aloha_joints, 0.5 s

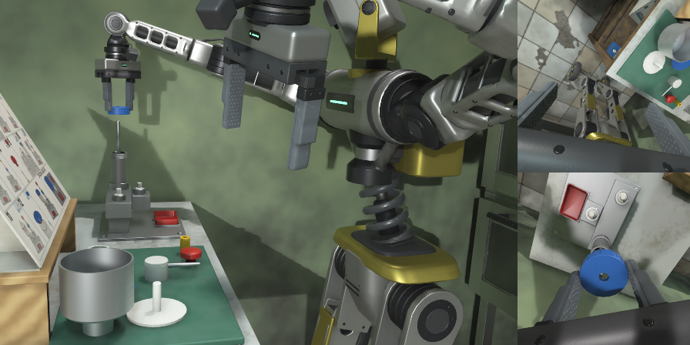R joints 113 52 -99 43 93 -107 -135, 501 -511 317, 0 2 -100, 82 57 1, 55. L joints 146 72 -124 93 -58 104 -136, 380 375 351, 0 -25 -97, 34 -91 24, 110. Torso joints 475. Base. Camera 544 894 416, -29 -94 -19, -96 29 4
[2.557, 1.252, -2.170, 1.630, -1.018, 1.811, -2.382, 1.00, 1.968, 0.911, -1.723, 0.743, 1.630, -1.865, -2.350, 0.50, 0.475, 0.000, 0.000, 0.000]

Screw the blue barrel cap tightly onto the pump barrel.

[2.556, 1.252, -2.171, 1.630, -1.018, 1.811, -2.383, 1.00, 1.901, 0.900, -1.715, 0.652, 1.603, -1.809, -2.486, 0.40, 0.475, 0.000, 0.000, 0.000]
